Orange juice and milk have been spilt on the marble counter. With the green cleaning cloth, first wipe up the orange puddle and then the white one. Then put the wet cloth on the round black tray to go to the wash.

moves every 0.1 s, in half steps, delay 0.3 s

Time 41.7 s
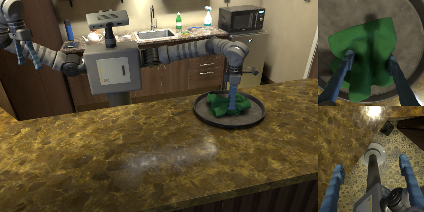C530 R346593510500600500416500555124e292570557 L580652504500600500482500402080e572603585

L500408500500500500534
L500400500
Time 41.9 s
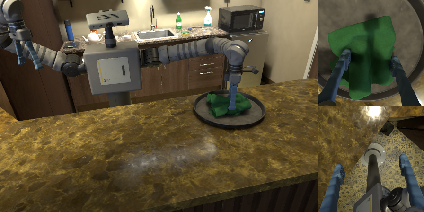C530 R346593510500600500416500555124e292570557 L580650504500600500482500402090e572602585

L500394500
L498388500
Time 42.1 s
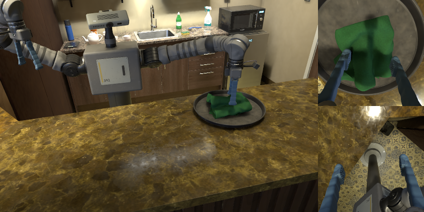C530 R346593510500600500416500555124e292570557 L580642504500600500482500402095e571599585

L498390500
L500406500
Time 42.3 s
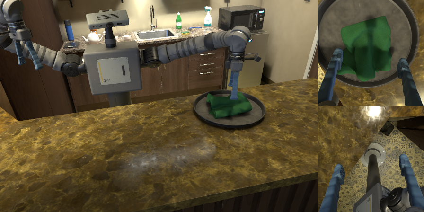C530 R346593510500600500416500555124e292570557 L581634504500600500482500402124e570595583

L500430500
L500460500
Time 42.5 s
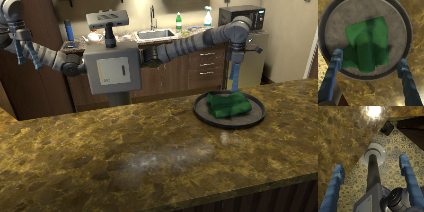C530 R346593510500600500416500555124e292570557 L580624504500600500482500402124e567589582

hold
hold
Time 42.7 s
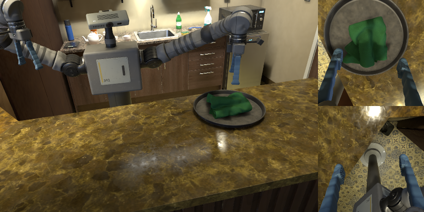C530 R346593510500600500416500555124e292570557 L580616504500600500482500402124e564583580

hold
hold
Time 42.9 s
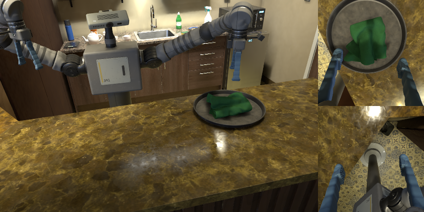C530 R346593510500600500416500555124e292570557 L580612504500600500482500402124e563580579

hold
hold
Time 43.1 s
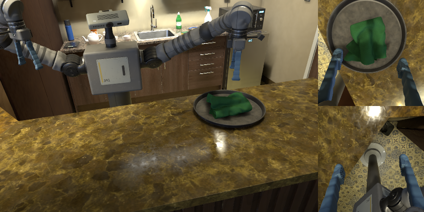C530 R346593510500600500416500555124e292570557 L580612504500600500482500402124e562580579

hold
hold
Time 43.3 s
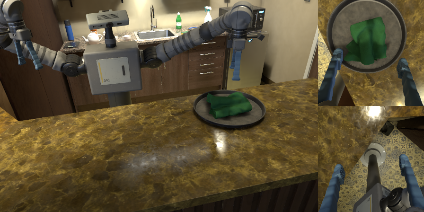C530 R346593510500600500416500555124e292570557 L580612504500600500482500402124e562580579

hold
hold
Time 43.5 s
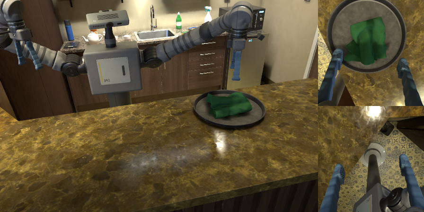C530 R346593510500600500416500555124e292570557 L580612504500600500482500402124e562580579

hold
hold
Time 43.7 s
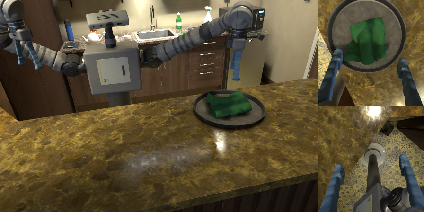C530 R346593510500600500416500555124e292570557 L580612504500600500482500402124e562580579

hold
hold
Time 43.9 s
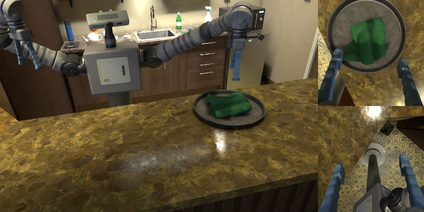C530 R346593510500600500416500555124e292570557 L580612504500600500482500402124e562580579

hold
hold
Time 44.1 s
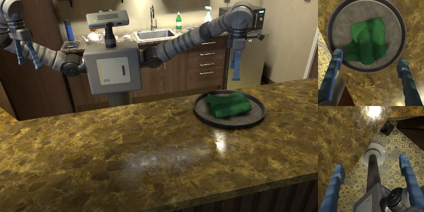C530 R346593510500600500416500555124e292570557 L580612504500600500482500402124e562580579

hold
hold
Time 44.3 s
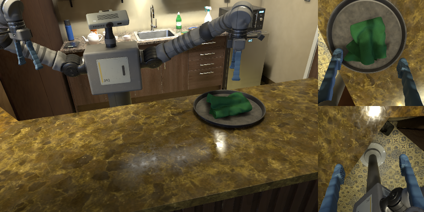C530 R346593510500600500416500555124e292570557 L580612504500600500482500402124e562580579

done
